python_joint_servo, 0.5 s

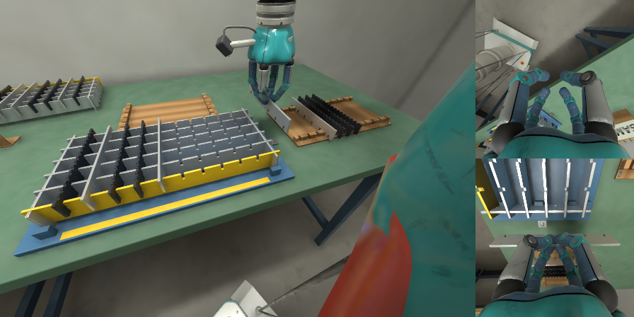R joints 50 80 -62 126 -102 81 -51, 349 -353 106, 1 -6 -100, 33 -94 6, 2, tips 0 -8 122, 8 0 123, 0 8 123, -8 0 122. L joints 106 84 -121 119 -80 60 119, 381 370 165, 0 0 -100, 30 95 0, 27, tips 0 21 123, 20 0 123, 0 -20 123, -20 0 123. Torso joints 531. Base. Head -44 44. Camera 135 -57 269, 52 -50 -69, -70 -72 0
right.servo_j([0.869, 1.401, -1.076, 2.204, -1.784, 1.411, -0.898])
right.gripper.move(0.002)
right.move_thumb(0.000, -0.008, 0.122)
right.move_index(0.008, 0.000, 0.123)
right.move_middle(0.000, 0.008, 0.123)
right.move_ring(-0.008, 0.000, 0.122)
left.servo_j([1.855, 1.467, -2.111, 2.083, -1.403, 1.044, 2.077])
left.gripper.move(0.027)
left.move_thumb(0.000, 0.021, 0.123)
left.move_index(0.020, 0.000, 0.123)
left.move_middle(0.000, -0.020, 0.123)
left.move_ring(-0.020, 0.000, 0.123)
torso.move(0.531)
base.move(0.000, 0.000, 0.000)
head.move(-0.769, 0.767)

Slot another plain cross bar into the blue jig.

right.servo_j([1.065, 0.948, -1.117, 2.083, -1.854, 1.610, -0.601])
right.gripper.move(0.000)
right.move_thumb(0.000, 0.009, 0.110)
right.move_index(-0.018, 0.000, 0.102)
right.move_middle(0.000, -0.018, 0.103)
right.move_ring(0.016, 0.000, 0.104)
left.servo_j([1.855, 1.468, -2.111, 2.083, -1.402, 1.045, 2.076])
left.move_middle(0.000, -0.020, 0.124)
